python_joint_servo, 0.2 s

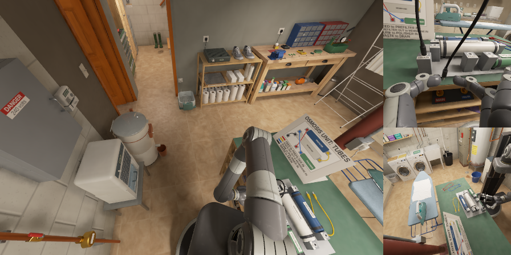R joints -3 89 12 120 109 -110 148, 373 -154 43, 31 -89 -33, -94 -34 3, 24, tips 0 -25 158, 30 125 157, 0 23 161, -30 124 157. Torso joints 933. Base. Camera 13 182 999, 61 21 -76, 33 -95 0
arm.servo_j([-0.048, 1.551, 0.208, 2.096, 1.895, -1.928, 2.591])
arm.gripper.move(0.024)
arm.move_thumb(0.000, -0.025, 0.158)
arm.move_index(0.030, 0.125, 0.157)
arm.move_middle(0.000, 0.023, 0.161)
arm.move_ring(-0.030, 0.124, 0.157)
torso.move(0.933)
base.move(0.000, 0.000, 0.000)

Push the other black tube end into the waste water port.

arm.servo_j([-0.007, 1.540, 0.203, 2.105, 1.840, -1.906, 2.558])
